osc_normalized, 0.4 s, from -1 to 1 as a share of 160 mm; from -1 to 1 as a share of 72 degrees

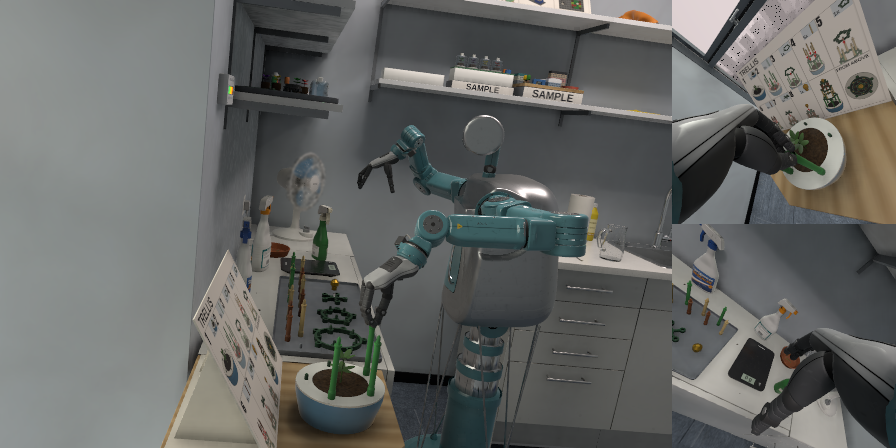R 411 -290 347, 0 0 -100, 100 0 0, 96, tips 15 -12 123, 21 106 124, 4 106 125. L 377 628 195, 2 2 -100, -76 -65 -3, 1, tips 15 -39 125, 21 -56 125, 4 -54 125. Base. Camera 408 1713 607, 6 -98 -20, -99 -9 12

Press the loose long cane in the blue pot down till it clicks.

[0.000, 0.000, 0.000, 0.000, 0.000, 0.000, -1.00, 0.000, 0.000, 0.000, 0.000, 0.000, 0.000, 0.000, 0.000, 0.000, 0.001, 0.000, -0.037, 0.000, 0.000, 0.000, 1.00, 0.003, -0.013, -0.002, -0.001, 0.009, -0.005, 0.000, 0.015, 0.002, 0.000, 0.000, 0.000]
